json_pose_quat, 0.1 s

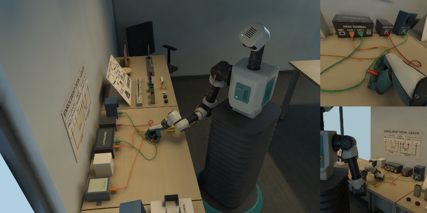R 437 -366 -4, 45 13 -88, 28 -96 0, 9, tips 18 30 106, 18 65 108, 6 43 74, -10 40 66, -21 40 59. Base. Camera 1156 472 1048, -56 -59 -58, -72 70 -1
{"arm": {"position": [0.437, -0.366, -0.004], "rotation": [0.034, -0.960, -0.137, -0.240], "gripper": 0.009, "thumb": [0.018, 0.030, 0.106], "index": [0.018, 0.065, 0.108], "middle": [0.006, 0.043, 0.074], "ring": [-0.010, 0.040, 0.066], "little": [-0.021, 0.040, 0.059]}, "base": [0.000, 0.000, 0.000]}

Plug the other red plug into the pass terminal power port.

{"arm": {"position": [0.436, -0.366, -0.005], "rotation": [0.035, -0.961, -0.137, -0.239], "gripper": 0.004, "thumb": [0.018, 0.033, 0.107], "index": [0.018, 0.060, 0.108], "ring": [-0.010, 0.040, 0.065]}}
